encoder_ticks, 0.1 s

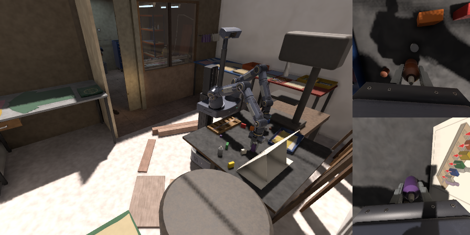R joints -1 62 -35 65 13 53 -109, 594 -347 840, 1 0 -100, 100 -7 1, 36. L joints -33 59 -18 92 -6 37 -65, 477 28 840, 0 0 -100, -100 3 0, 37. Torso joints 546. Base. Camera 989 -1538 1759, -64 58 -51, 67 74 0
2031,2749,1655,2783,2198,2652,811,36,1678,2724,1845,3098,1985,2474,1311,37,546,0,0,2048

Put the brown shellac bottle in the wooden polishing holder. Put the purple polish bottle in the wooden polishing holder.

2033,2750,1656,2779,2198,2657,810,31,1678,2723,1845,3098,1985,2474,1311,31,546,0,0,2048
